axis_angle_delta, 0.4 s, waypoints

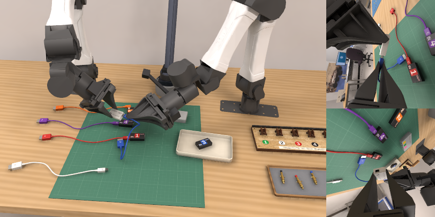R 292 -117 97, -11 69 -72, -83 33 45, 24. L 302 -56 98, 60 -71 -38, -37 17 -91, 7. Camera 921 162 610, -79 -16 -60, -19 98 0

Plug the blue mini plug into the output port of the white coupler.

right position: 0.0 0.3 -0.1; rotation: -0.43 0.74 0.51 1.1; gripper: 1.4
left position: 0.0 0.2 -0.1; rotation: 1.00 0.00 -0.07 1.0; gripper: 0.0
